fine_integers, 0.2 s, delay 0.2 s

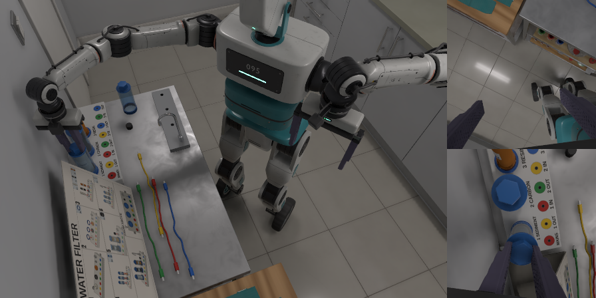R 600 -396 1039, 0 0 -100, -55 83 0, 32. L 325 297 1228, 0 0 -100, 0 -100 0, 128. Base. Camera 893 378 1962, -49 -32 -81, -55 84 0
59981,-39630,103902,9093,-30058,33,3180,32510,29697,122785,31411,3,1,12800,0,0,0

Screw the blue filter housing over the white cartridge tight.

59985,-39733,103902,9175,-30031,32,4380,32497,29662,122792,31416,3,3,12800,6,-6,-1
